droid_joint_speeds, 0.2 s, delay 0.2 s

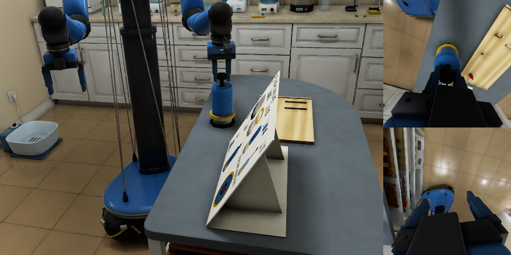R joints 4 20 94 0 -114 -4, 541 -246 215, 0 0 -100, 0 -100 0, 94. L joints 8 12 99 0 -112 163, 495 275 182, 0 1 -100, 16 99 1, 35. Torso joints 845. Base. Camera 1753 8 669, -88 10 -47, 14 99 -5

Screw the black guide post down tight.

[0.00, 0.00, 0.00, 0.00, 0.00, 0.00, 0.00, -0.02, 0.00, -0.02, -0.04, 0.01, -2.18, 0.77, -0.001, 0.000, 0.000, 0.00]
